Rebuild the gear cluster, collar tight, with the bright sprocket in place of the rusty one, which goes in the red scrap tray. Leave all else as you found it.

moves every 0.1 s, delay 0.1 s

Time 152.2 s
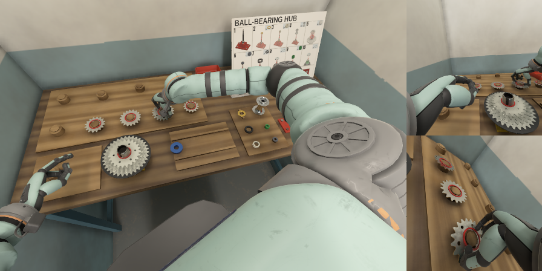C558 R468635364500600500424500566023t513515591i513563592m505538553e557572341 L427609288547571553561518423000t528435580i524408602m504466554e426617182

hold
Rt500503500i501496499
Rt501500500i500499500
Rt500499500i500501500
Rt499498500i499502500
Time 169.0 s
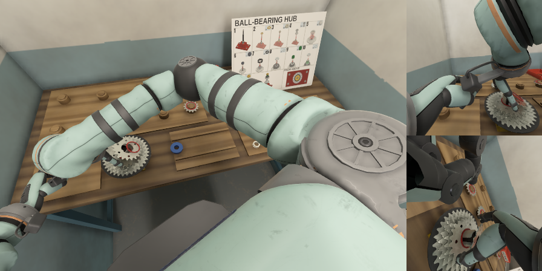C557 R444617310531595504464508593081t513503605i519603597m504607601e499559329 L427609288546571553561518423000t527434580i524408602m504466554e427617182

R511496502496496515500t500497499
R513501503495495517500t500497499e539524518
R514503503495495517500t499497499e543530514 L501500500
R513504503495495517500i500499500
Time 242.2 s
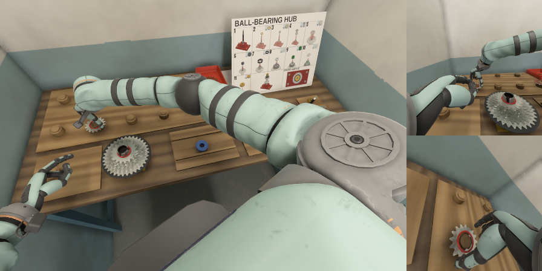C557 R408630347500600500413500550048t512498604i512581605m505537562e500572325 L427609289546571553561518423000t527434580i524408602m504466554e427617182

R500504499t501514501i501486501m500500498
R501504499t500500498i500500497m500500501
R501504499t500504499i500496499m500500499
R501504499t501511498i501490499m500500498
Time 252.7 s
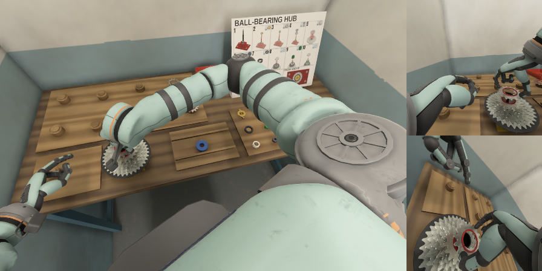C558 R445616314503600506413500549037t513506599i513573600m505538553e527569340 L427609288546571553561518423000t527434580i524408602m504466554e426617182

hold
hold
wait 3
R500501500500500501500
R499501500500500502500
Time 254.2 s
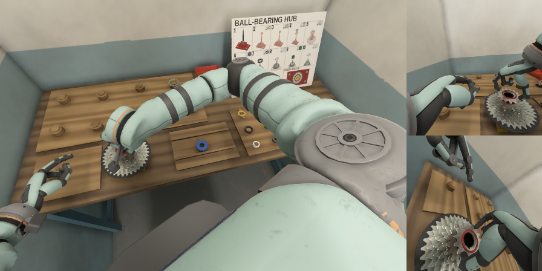C558 R445618314502600505413499549037t512506598i513573600m505538553e528571340 L427609288546571553561518423000t527434580i524408602m504466554e426617182

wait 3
R501501500499501501500
hold
R501502500
hold
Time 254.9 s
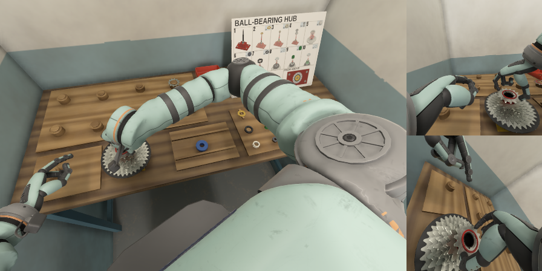C557 R445618314501600504413499549037t512506598i513573600m505538553e528571340 L427609288546571553561518423000t527434580i524408602m504466554e426617182

R501502499
Rt501508500
hold
hold
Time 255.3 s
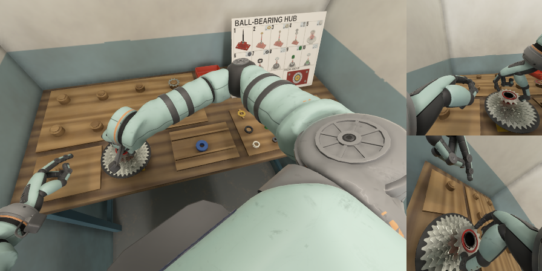C558 R445619314501600504413499549037t512506598i513573600m505538553e528571340 L427609288546571553561518423000t527434580i524408602m504466554e426617182

hold
R501501499
R501502499501501500500
R501504499
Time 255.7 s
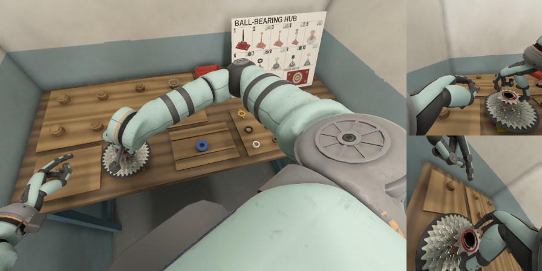C558 R445619314501600505413499550037t512506599i513573600m505538553e529571340 L427609288546571553561518423000t527434580i524408602m504466554e426617182

R500505499
R500504500
R501504499
hold
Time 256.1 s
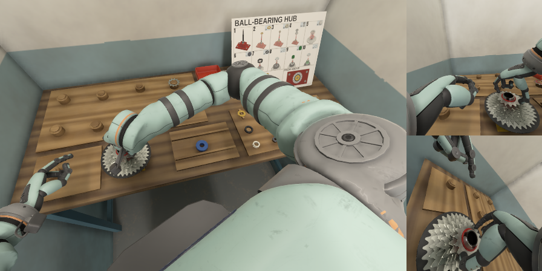C558 R445621314501600505414498550037t513506599i513573600m505538553e528572339 L427609288546571553561518423000t527434580i524408602m504466554e426617182

hold
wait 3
Rt501504500i500496500
Rt501500500i501500500
Rt500499501i500501501
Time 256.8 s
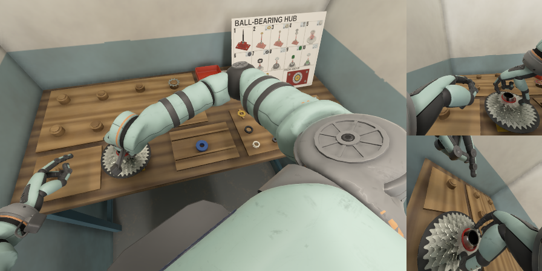C558 R445621314501600505414498550037t513506599i513573600m505538553e529573339 L427609288546571553561518423000t527434580i524408602m504466554e426617182

hold
R500494500
R501483500
R508480508499501500500t500499500i500501500m500499503
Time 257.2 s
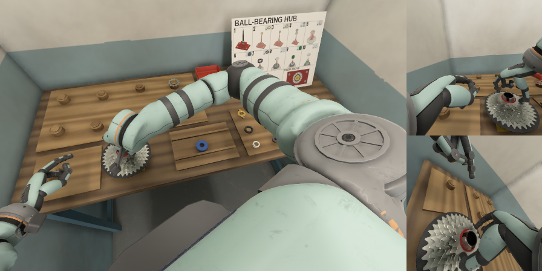C558 R445619314501600505414498550038t513505600i513574601m505538553e528572339 L427609288546571553561518423000t527434580i524408602m504466554e426617182

R521487523498504500500t500498500i500502500m500500505
R530494534497507501500t500497500m500500505
R534500538497507501500t500497499m500500505e544489507
R535505539498506501500m500499504e546489504
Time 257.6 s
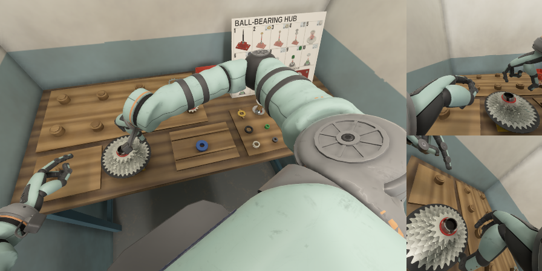C558 R455614325500600501417499556041t513503600i513576601m505538557e539567343 L427609288546571553561518423000t527434580i524408602m504466554e426617182

R534510538i500501500m500499504
R533513538
R533515538m500500502
R533515537
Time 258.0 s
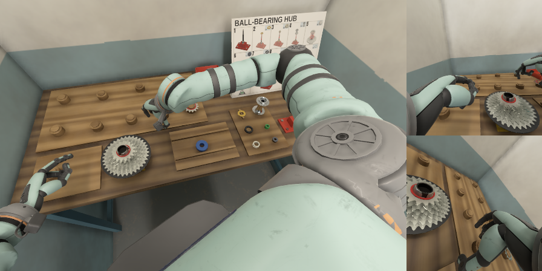C558 R471620344500600500419500559042t513502599i513577601m505537562e563563343 L427609288546571553561518423000t527434580i524408602m504466554e426617182

R533515537
R532515537
R532515537
R530514534
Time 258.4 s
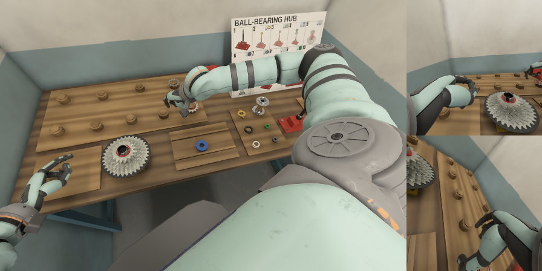C558 R484625359500600500419500559042t513502599i513577601m505537562e572560340 L427609288546571553561518423000t527434580i524408602m504466554e426617182

R526512529
R520510522
R514506515
R508504509
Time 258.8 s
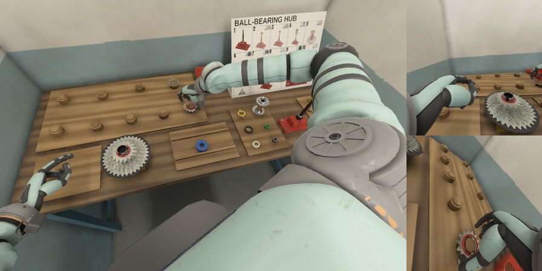C558 R494630371500600500419500559042t513502599i513577601m505537562e578558338 L427609288546571553561518423000t527434580i524408602m504466554e426617182

hold
hold
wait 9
R500501499t500504496i500496495
R499501499500499500500t500507500i500493500m500500499
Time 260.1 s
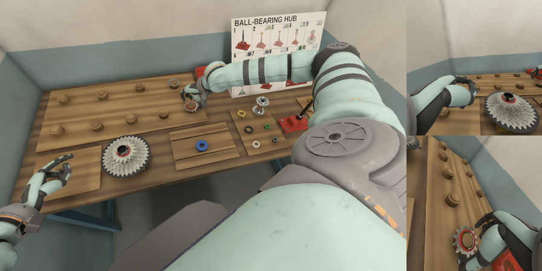C558 R495631372500600500420500559042t513502599i513577601m505537562e578558338 L427609288546571553561518423000t527434580i524408602m504466554e426617182

R499502499t500501498i500499498m500499500
R500502499t500503501i500497500m500500499
R501502499t501510499i501490497m500500498
R501503499t500501499i500501500m500501500
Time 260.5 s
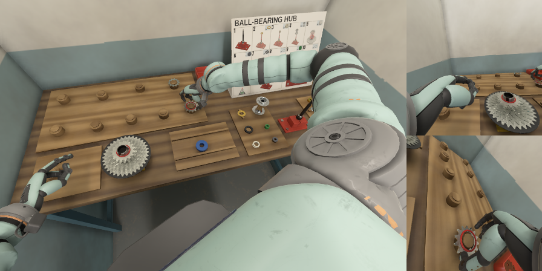C558 R495632372500600500419500559036t513506597i513573598m505536562e578558338 L427609288546571553561518423000t527434580i524408602m504466554e426617182

R500503499t500506499i500495499m500500499
R500503499t499494497i499506498m500500502
Rt500499500i500500499m500500501
Rt500504500i500495499m500500498
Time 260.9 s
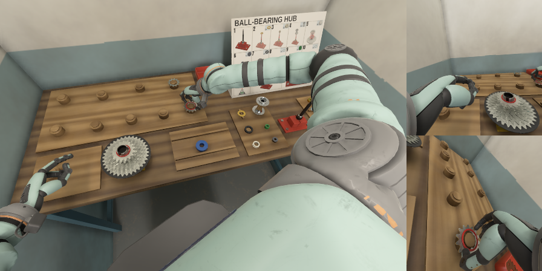C558 R495633372500600500419500559029t513511596i513568597m505537561e578559338 L427609288546571553561518423000t527434580i524408602m504466554e426617182

Rt500497499i500503499m500500501
Rm500500501
hold
hold
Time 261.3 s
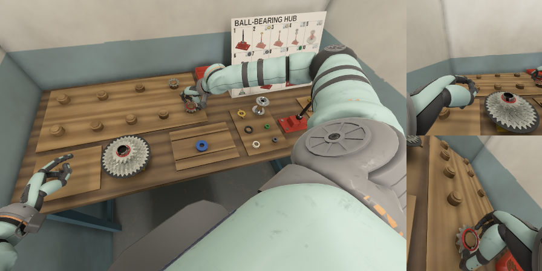C558 R495633372500600500419500559032t513508595i513570596m505537562e578559338 L427609288546571553561518423000t527434580i524408602m504466554e426617182

R500500500t500497502i500503502
R500500501i500502502
hold
R500501499
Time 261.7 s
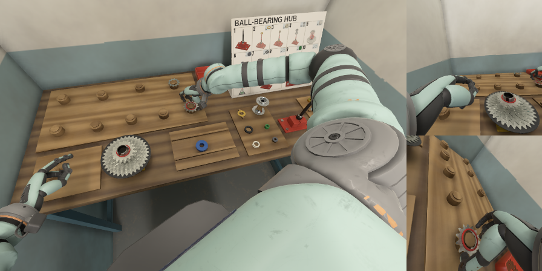C558 R495633373500600500419500559039t513504596i513575597m505537563e578559338 L427609288546571553561518423000t527434580i524408602m504466554e426617182

R500503499
R500503500
R500502500
R500502499
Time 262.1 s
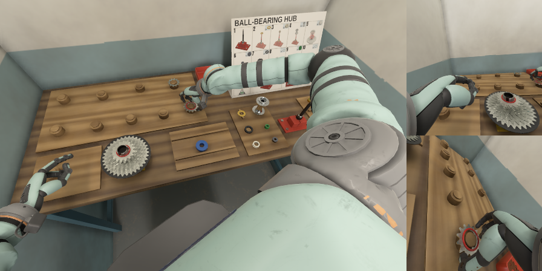C558 R495634373500600500419500559039t513504597i513575597m505537563e577560338 L427609288546571553561518423000t527434580i524408602m504466554e426617182

hold
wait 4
Rt500505495i500495494
Rt500505494
Rt500505495i500495495
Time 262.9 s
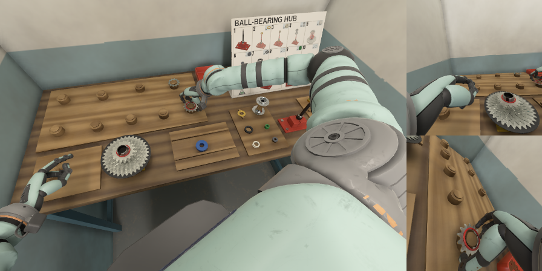C558 R495635373500600500419500559038t513504596i513574596m505537563e577560338 L427609288546571553561518423000t527434580i524408602m504466554e426617182

Rt500502498i500495498
Ri500495500
Rt500499500i501495500
Ri501495500
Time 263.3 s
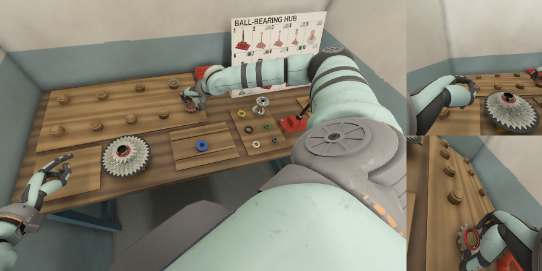C558 R495635373500600500419500559030t513509591i513567591m505537563e577560338 L427609288546571553561518423000t527434580i524408602m504466554e426617182

Ri501495500
Ri500495500
Ri500495500
Ri500495500
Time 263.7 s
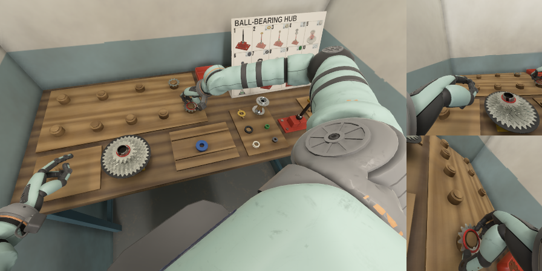C558 R495635373500600500419500559028t513508591i514560591m505537563e577560338 L427609288546571553561518423000t527434580i524408602m504466554e426617182

Ri501495500
R501501499t500502500i500499500
Rt500506499i500497499m500500498
Rt500508499i500496498m500500497
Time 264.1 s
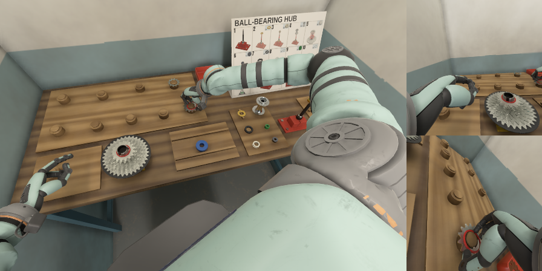C558 R495635373500600500419500559026t513508591i515556591m505537563e577560338 L427609288546571553561518423000t527434580i524408602m504466554e426617182

Ri501495498
Rt501507499i501494499m500500497
Rt501507499i501494499m500500497
Rt501502500i500501502m500500503
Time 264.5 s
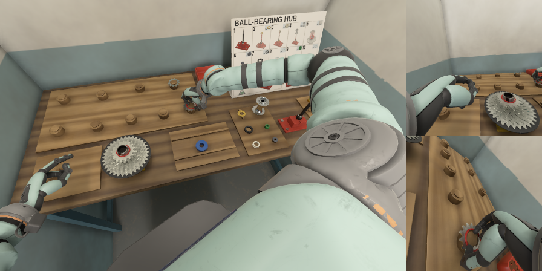C558 R495635373500600500419500559015t513516590i515552590m505537559e577560338 L427609288546571553561518423000t527434580i524408602m504466554e426617182

Rt501503500i500498502
Rt500499500i500498502
Ri500496501
Ri500495501
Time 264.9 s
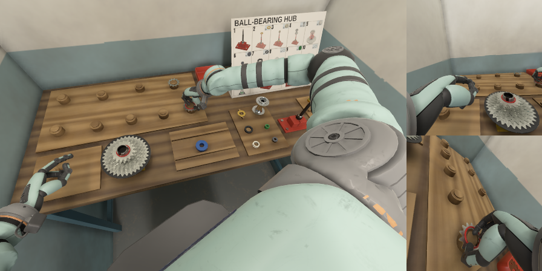C558 R495635373500600500419500559011t514519591i516549591m505537562e577560338 L427609288546571553561518423000t527434580i524408602m504466554e426617182

Ri500495500
Rt500501500i500499500
R501501499t501505499i501498498m500500499
Rt501508498i501496497m500500497
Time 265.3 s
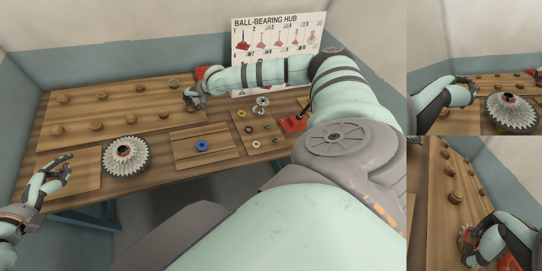C558 R495635373500600500419500559010t514518590i516544592m505537562e577560338 L427609288546571553561518423000t527434580i524408602m504466554e426617182

Rt501509498i501495497
Rm500500497
Rt501507498i501495499m500500497
Rt501507498i501496499
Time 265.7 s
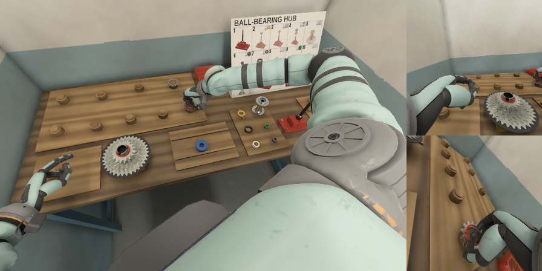C558 R495635373500600500419500559001t514525590i517540589m505537559e577560338 L427609288546571553561518423000t527434580i524408602m504466554e426617182

Rt501507497i501495498m500500497
Rt501508497i501495498
Rt501508497m500500498
Rt500505499i500498500m500500498
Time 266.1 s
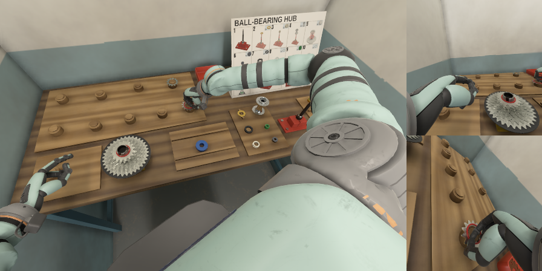C558 R495635373500600500419500559000t515527590i517537589m506537556e577560338 L427609288546571553561518423000t527434580i524408602m504466554e426617182

Rt500502500i500501501
Rt500496503i499510504m500500501
Rt499487504i497524506m500500505
Rt498481504i496533505
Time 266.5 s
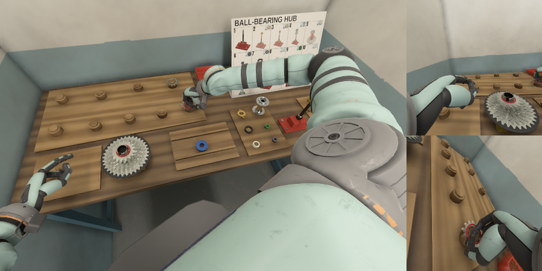C558 R495635373500600500419500559003t514524593i517544592m506537556e577560338 L427609288546571553561518423000t527434580i524408602m504466554e426617182

Rt499482502i497529504m500500505
Rt499486501i496528501m500500504
Rt500493500i497522500
Rt500497500i498511499
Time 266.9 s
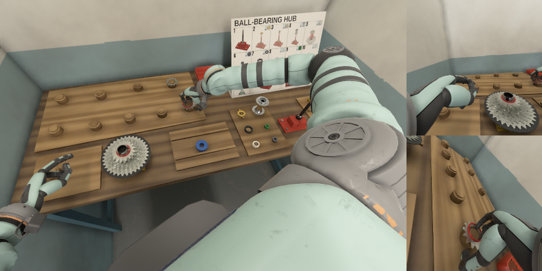C557 R495635373500600500419499559036t513506595i513574595m506536561e577560338 L427609288546571553561518423000t527434580i524408602m504466554e426617182

Ri500498500
R500498499i501492501
R500498499
R501497499t500501500
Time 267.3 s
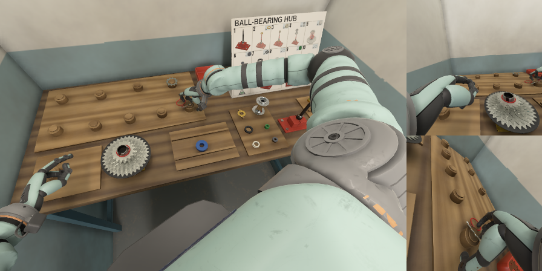C558 R495635373500600500419500559039t513505595i512576595m506537562e577560338 L427609288546571553561518423000t527434580i524408602m504466554e426617182

R501496499
R500495499
R499495500500501500500
R497496502500505500500
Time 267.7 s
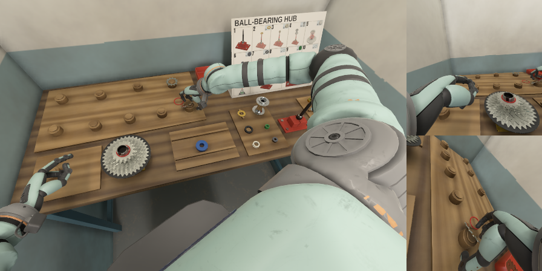C558 R495633373500600500419500559036t513506595i513574596m506537562e578559338 L427609288546571553561518423000t527434580i524408602m504466554e426617182

R495498504500507500500
R496499503500505500500
hold
R500500499
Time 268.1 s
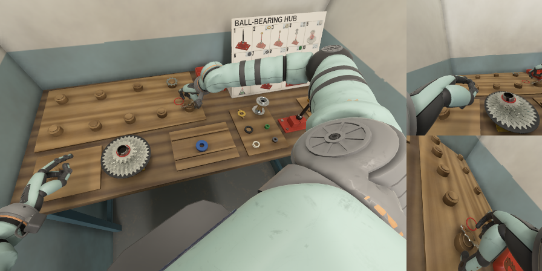C558 R493632374500600500424500565036t513506595i513574596m506537562e576560339 L427609288546571553561518423000t527434580i524408602m504466554e426617182

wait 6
R500501499
R500502499
hold
hold
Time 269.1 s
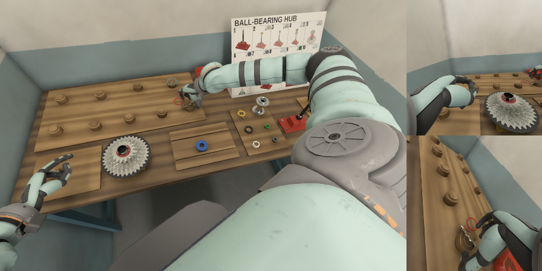C558 R493632374500600500424500565036t513506595i513574596m506537562e576560339 L427609288546571553561518423000t527434580i524408602m504466554e426617182

hold
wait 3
R500492500499499499500
R499486501498497499500
R498489502496491497500
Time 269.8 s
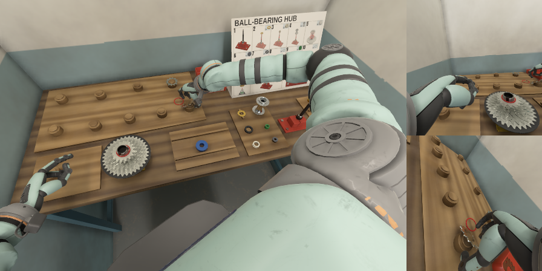C558 R493630374500600499423501564036t513506595i513574596m506537562e576559339 L427609288546571553561518423000t527434580i524408602m504466554e426617182

R498496502494486496500
R497500503493485495500
R497501503493485495500
R496501503493484496500
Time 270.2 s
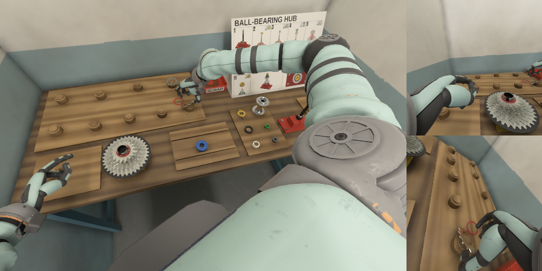C558 R492629375508599491412511547036t513506595i513574596m506537562e572556341 L427609288546571553561518423000t527434580i524408602m504466554e426617182

R496501503493484496500
R496502502493484495500
R496502502493484495500
R496502502492484495500
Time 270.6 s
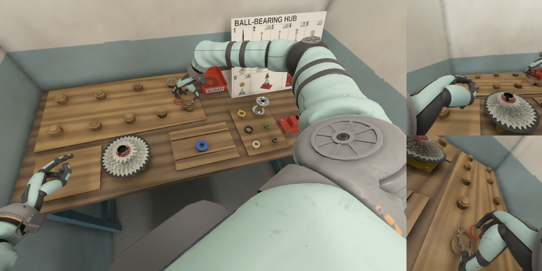C558 R491629377518597483405521522036t513506595i513574596m506537562e564558343 L427609288546571553561518423000t527434580i524408602m504466554e426617182

R496502503492484495500
R496502503493484495500
R497502502494485495500
R497502501493485495500
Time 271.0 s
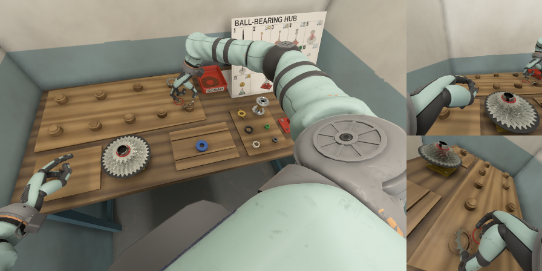C558 R489630378530593477405529495036t513506595i513573596m506537562e551562344 L427609288546571553561518423000t527434580i524408602m504466554e426617182

R497502501493485495500
R497502501494485496500
R499503500495487496500
R501505498497492497500
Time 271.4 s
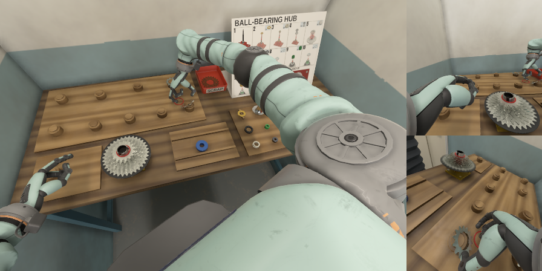C558 R488631379542588476411533469036t513506595i513573596m506537562e529566342 L427609288546571553561518423000t527434580i524408602m504466554e426617182

R503507497499496498500
R503506498
hold
hold
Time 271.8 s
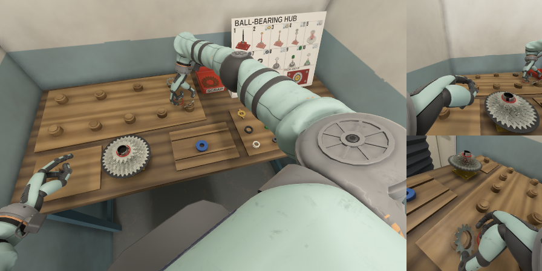C558 R489633378544587476413534465036t513506595i513573596m506537562e525567340 L427609288546571553561518423000t527434580i524408602m504466554e426617182

hold
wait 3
R502502499500501501500
R504503498499502502500
R504503497
